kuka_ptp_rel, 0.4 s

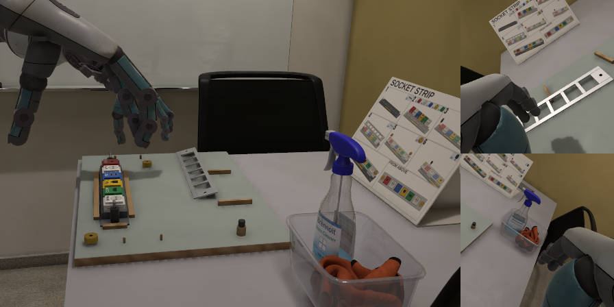R joints 110 70 -40 128 -104 98 -131, 613 -323 315, 0 0 -100, 100 0 0, 119, tips 21 -14 152, 30 130 154, 6 130 155. L joints 143 71 -109 120 58 -58 59, 737 326 119, 8 -1 -100, -100 1 -8, 89, tips 22 -6 154, 33 -115 155, 9 -116 155. Torso joints 274. Base. Camera 638 -946 487, 24 92 -31, 97 -24 5

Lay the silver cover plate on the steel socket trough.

R: PTP_REL {A1 -0.05, A2 0.00, A3 -0.02, A4 0.02, A5 -0.04, A6 -0.03, A7 0.01}
L: PTP_REL {A1 -2.87, A2 -7.36, A3 0.91, A4 -9.31, A5 -4.00, A6 5.41, A7 1.81}
L: GRIP(59.3)
L: SET_thumb({thumb_x -0.2, thumb_y -10.4, thumb_z -0.1})
L: SET_index({index_x -0.1, index_y 13.1, index_z 0.0})
L: SET_middle({middle_x -0.1, middle_y 14.2, middle_z 0.0})
